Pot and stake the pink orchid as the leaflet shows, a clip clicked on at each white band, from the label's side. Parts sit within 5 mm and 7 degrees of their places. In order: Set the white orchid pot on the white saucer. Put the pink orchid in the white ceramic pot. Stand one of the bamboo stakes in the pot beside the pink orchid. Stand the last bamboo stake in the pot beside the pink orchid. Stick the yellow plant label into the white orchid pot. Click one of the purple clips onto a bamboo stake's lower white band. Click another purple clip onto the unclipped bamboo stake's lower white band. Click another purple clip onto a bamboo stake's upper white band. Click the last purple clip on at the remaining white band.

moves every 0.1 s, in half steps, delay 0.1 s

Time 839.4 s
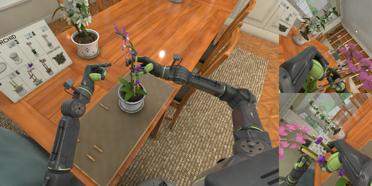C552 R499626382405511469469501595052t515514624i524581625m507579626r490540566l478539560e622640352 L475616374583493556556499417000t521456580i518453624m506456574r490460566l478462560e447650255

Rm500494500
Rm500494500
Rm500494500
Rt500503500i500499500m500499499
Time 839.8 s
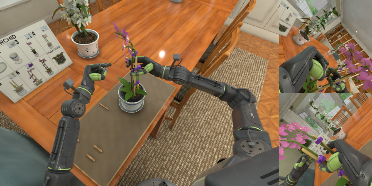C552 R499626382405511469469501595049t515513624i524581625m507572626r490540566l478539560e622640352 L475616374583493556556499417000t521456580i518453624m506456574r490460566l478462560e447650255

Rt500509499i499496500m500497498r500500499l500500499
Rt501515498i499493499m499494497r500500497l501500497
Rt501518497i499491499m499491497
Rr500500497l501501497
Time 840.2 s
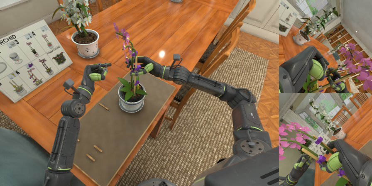C552 R499626382405511469469501595043t515516624i523579625m506570624r490540565l479539558e622640352 L475616374583493556556499417000t521456580i518453624m506456574r490460566l478462560e447650255

Rt501517498i500492500m500491498r500500497l501500498
Rr500500497l500500498
Rr500500497l500500498
Ri499492499r500500497l500500498
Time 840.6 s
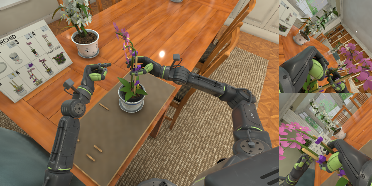C552 R499626382405511469469501595041t515518624i524577625m506569624r490540561l479540555e622640352 L475616374583493556556499417000t521456580i518453624m506456574r490460566l478462560e447650255

Rt500517497l500501498
Rr500501498l500501498
Rr500501498l500501498
hold
Rr499501499l500501499
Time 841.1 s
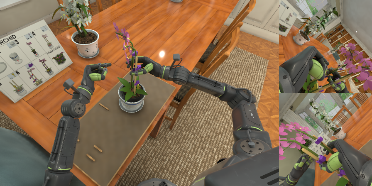C552 R499626382405511469469501595040t515518624i523577625m506568624r490541557l478541552e622640352 L475616374583493556556499417000t521456580i518453624m506456574r490460566l478462560e447650255

hold
Rr500501499
Rr500502499
hold
hold
hold
Rm500493499
hold
hold
Rm499492498
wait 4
Rm500492498
hold
hold
hold
Rt500517498
hold
Rt499517497
hold
hold
R499496496t500517497
R497490496
R495486493502500500500
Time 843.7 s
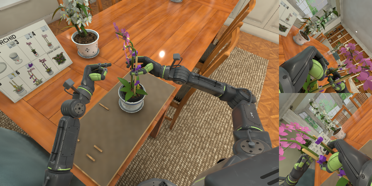C552 R499626382405511469469501595040t514518624i523577625m506569625r490543556l478542551e622640352 L475616374583493556556499417000t521456580i518453624m506456574r490460566l478462560e447650255

R492484491504500497500
R490482488504500497500t503517498
R490486488503500495500
R492490489
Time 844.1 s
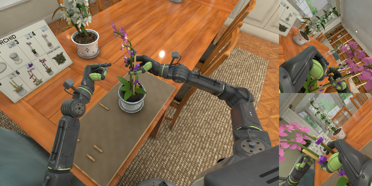C552 R497624381406513469469501595040t512518624i523577625m506569625r490543556l478542551e620639353 L475616374583493556556499417000t521456580i518453624m506456574r490460566l478462560e447650255

hold
Rt504517497
hold
hold
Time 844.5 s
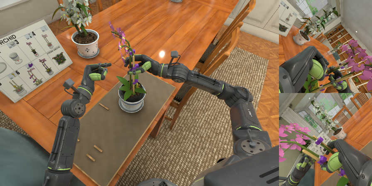C552 R496623381406514469469501595040t512518623i523576625m506569625r490543556l478542551e619639354 L475616374583493556556499417000t521456580i518453624m506456574r490460566l478462560e447650255

Rt505517498
hold
hold
R505500493498500502500
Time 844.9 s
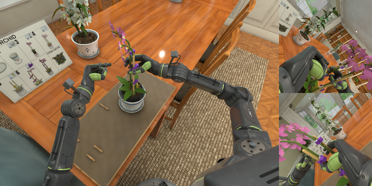C552 R496623381406514469469501595040t513518624i523577625m506569625r490543556l478542551e619639354 L475616374583493556556499417000t521456580i518453624m506456574r490460566l478462560e447650255

R506502491497500505500
R507500493499500504500
hold
R499498496
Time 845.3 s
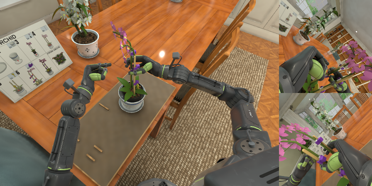C552 R497623380405511469469501595040t514518624i523577625m506569625r490543556l478542551e621640353 L475616374583493556556499417000t521456580i518453624m506456574r490460566l478462560e447650255

hold
hold
hold
hold
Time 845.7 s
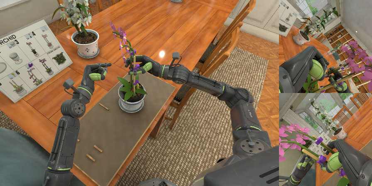C552 R497623380406511469469501595040t514518624i523577625m506569625r490543556l478542551e620640353 L475616374583493556556499417000t521456580i518453624m506456574r490460566l478462560e447650255

hold
hold
hold
R498500498
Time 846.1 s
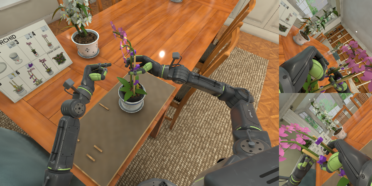C552 R497623380406511469469501595040t514518624i523577625m506569625r490543556l478542551e620640353 L475616374583493556556499417000t521456580i518453624m506456574r490460566l478462560e447650255

R496502499
R496504499t504517497
R497506496
R499508496
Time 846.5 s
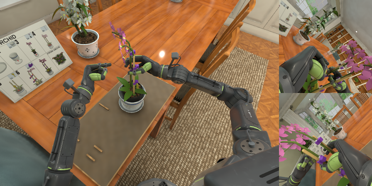C552 R496624381406511469469501595040t514518624i523577625m506569625r490543556l478542551e620641353 L475616374583493556556499417000t521456580i518453624m506456574r490460566l478462560e447650255

R499506496
R499504496
R501504494
R501506494
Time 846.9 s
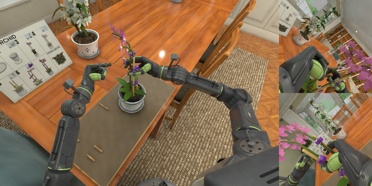C552 R496625381406511469469501595039t514518623i523577625m506569625r490543556l478542551e620641353 L475616374583493556556499417000t521456580i518453624m506456574r490460566l478462560e447650255

R501506496
R499508496
R499510496
R499510496
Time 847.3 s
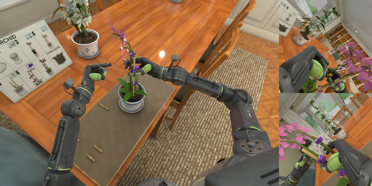C552 R497626381405511469469501595039t515518623i523577625m506569625r490543556l478542551e620642353 L475616374583493556556499417000t521456580i518453624m506456574r490460566l478462560e447650255

R499500496500500500500t502516498
hold
hold
R499502496m499493498
hold
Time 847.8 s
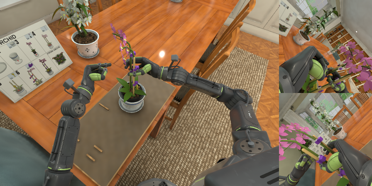C552 R497626381405511469469500595040t515518624i523577625m506569625r490543556l478542551e620642353 L475616374583493556556499417000t521456580i518453624m506456574r490460566l478462560e447650255

hold
R501502496t501516497
R503504495500500500500
R503504495500500502500
Rt501516498
Ri500492499
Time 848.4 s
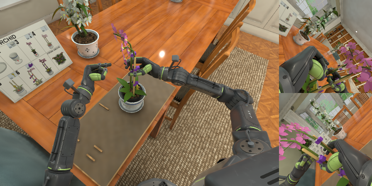C552 R497626381405510469469500595039t515519623i523577625m506569625r490543556l478542551e621642352 L475616374583493556556499417000t521456580i518453624m506456574r490460566l478462560e447650255

hold
hold
R501502496
Rm500493499
hold
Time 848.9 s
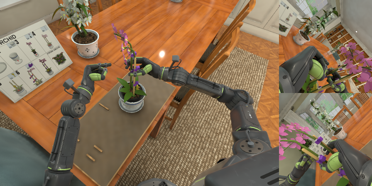C552 R497626380405510469469500595039t515518624i524576624m506569625r490543556l478542551e621642352 L475616374583493556556499417000t521456580i518453624m506456574r490460566l478462560e447650255

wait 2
Ri499493500m499492498
hold
Rt500510499i500496500m500495499
Rt500502500i500498500m500499500
Rt500498500i500501500m500502500
Rt500497500i500503500m500504500
Rt500493500i500507500m500511499r500499501l500499501
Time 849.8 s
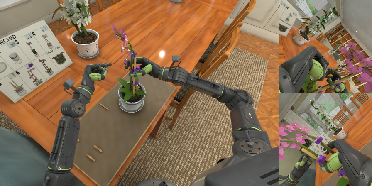C552 R497626380405510469469500595045t515515624i524579625m506571626r490543556l478542551e621642352 L475616374583493556556499417000t521456580i518453624m506456574r490460566l478462560e447650255

R499502496t500480500i500521500m500523499r500499502l500500503
Ri499524499m500524499r500498506l500499504
Rt500488500i499516499m500516500r500499504l501497504
Ri499500500m500506500l501498505
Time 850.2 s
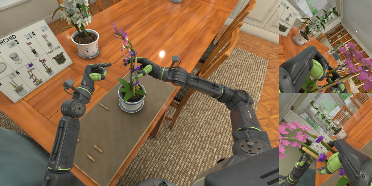C552 R497626380405510469469500595086t515498624i524602625m506595625r490541560l478541554e621642352 L475616374583493556556499417000t521456580i518453624m506456574r490460566l478462560e447650255

Ri500494501r500498504
Rr500498505
Rr500499505l500500502
Rr500501504
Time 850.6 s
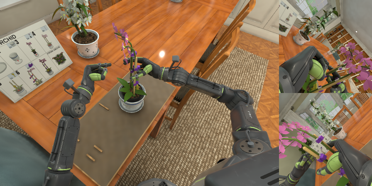C552 R497626380405510469469500595087t515496624i523598625m506598625r490539565l479539558e621642352 L475616374583493556556499417000t521456580i518453624m506456574r490460566l478462560e447650255

Ri500499500r500502503
Rr500502503
hold
Rr500501501
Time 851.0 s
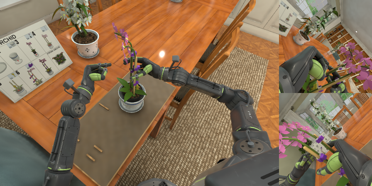C552 R497626380405510469469500595086t515496624i523597625m506598625r490541568l478539560e621642352 L475616374583493556556499417000t521456580i518453624m506456574r490460566l478462560e447650255

hold
Rr499501499
hold
hold
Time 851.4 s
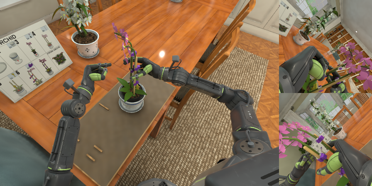C552 R497626380405510469469500595086t515496624i523597625m506598625r490541568l478539560e621642352 L475616374583493556556499417000t521456580i518453624m506456574r490460566l478462560e447650255

Rr500500499
hold
Rr501499499
hold
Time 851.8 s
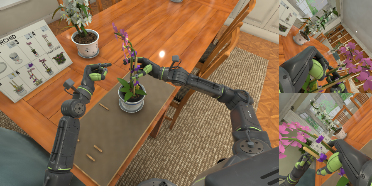C552 R497626380405510469469500595086t515496624i523597625m506598625r490541567l478539560e621642352 L475616374583493556556499417000t521456580i518453624m506456574r490460566l478462560e447650255

Rr501499499
R504502497
R516500501
R532498507r500500499
R549496512
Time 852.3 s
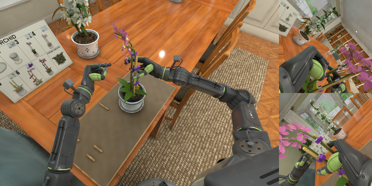C552 R500626381405510469469500595086t515496624i523597625m506598625r491540566l478539560e622641352 L475616374583493556556499417000t521456580i518453624m506456574r490460566l478462560e447650255

R555496515500498500500r499500500
R549498512
R539498511e535446490
R532500511e527456491
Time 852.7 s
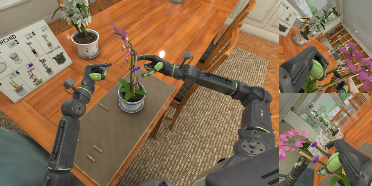C552 R511625385405510469469500595086t515496624i523597625m506598625r490540566l478539560e632632349 L476616374583493556556499417000t521456580i518453624m506456574r490460566l478462560e447650255

R535498514
R537500516
R540498521500498500500
R540500521
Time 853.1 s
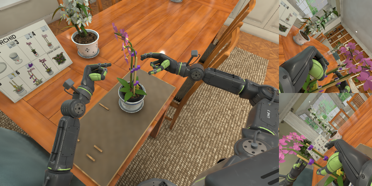C552 R519624389405510470470500595086t515496624i523597625m506598625r490540566l478539560e638627346 L475616374583493556556499417000t521456580i518453624m506456574r490460566l478462560e447650255

R534500518
R524500512
hold
R504502499
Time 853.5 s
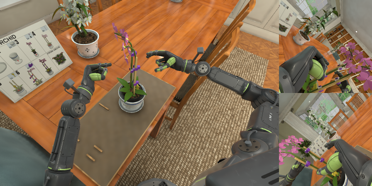C552 R525624393405510470469500595086t515496624i523597625m506598625r490540566l478539560e641629344 L476616374583493556556499417000t521456580i518453624m506456574r490460566l478462560e447650255

hold
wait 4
R504502497
hold
R504502497
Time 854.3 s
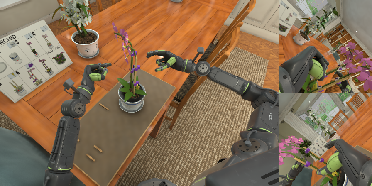C552 R525624393405510470469500595086t515496624i523597625m506598625r490540566l478539560e641629343 L475616374583493556556499417000t521456580i518453624m506456574r490460566l478462560e447650255

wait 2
Li499498501
Lt500500509i499487504m500500507r500500502
Lt498512533i499472505m499492528r500503516l501502508
Lt496538543i501454502m498466546r498483544l500496531
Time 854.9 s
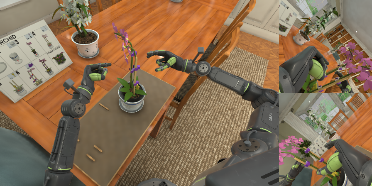C552 R525624393405510470469500595086t515496624i523597625m506598625r490540566l478539560e641629343 L475616374583493556556499417000t521455582i517450625m506456576r490460566l478462560e447650255

Lt495555531i503459498m498442541r497451553l497468547
Lm499447522r497437537l496435533
Lt499523499i503484496m500472505r500456513l496444512
Lt500508498m500488499r500479499l496469496
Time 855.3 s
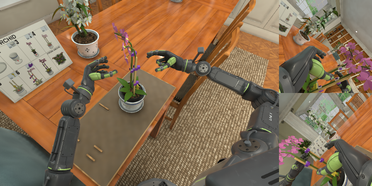C552 R525624393405510470469500595086t515496624i523597625m506598625r490540566l478539560e641629343 L475616374583493556556499417085t516504625i519405627m504405626r487419623l477431609e447650255

Lt500503499r500488498l499490496
Ll499495498
Lm500499500r500495499l499495498
hold
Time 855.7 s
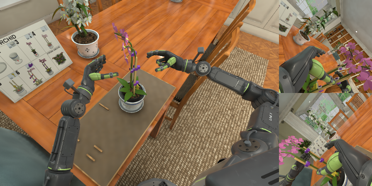C552 R525624393405510470469500595086t515496624i523597625m506598625r490540566l478539560e641629343 L475616374583493556556499417096t515512623i520397625m504394625r487394622l473398604e447650255

hold
hold
hold
hold
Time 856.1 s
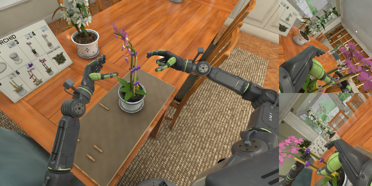C552 R525624393405510470469500595086t515496624i523597625m506598625r490540566l478539560e641629343 L475616374583493556556499417096t515512623i520397625m504393625r487393621l472397603e447650255

hold
hold
hold
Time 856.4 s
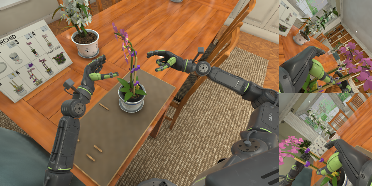C552 R525624393405510470469500595086t515496624i523597625m506598625r490540566l478539560e641629343 L475616374583493556556499417096t515512623i521396625m504393625r487393621l472397603e447650255

hold
hold
hold
hold
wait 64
done
